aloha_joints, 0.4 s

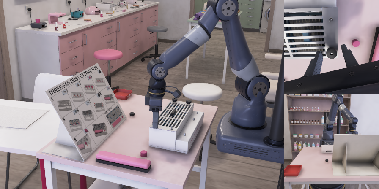R joints -36 32 95 0 52 20, 400 245 110, 0 0 -100, -27 96 0, 46. Torso joints 505. Base. Camera -3 1469 718, 33 -87 -35, -93 -36 2
[-0.624, 0.566, 1.664, -0.002, 0.910, 0.352, 0.42, 0.505, 0.000, 0.000, 0.000]

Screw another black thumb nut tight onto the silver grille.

[-0.624, 0.565, 1.666, -0.001, 0.908, -0.545, 0.42, 0.505, 0.000, 0.000, 0.000]
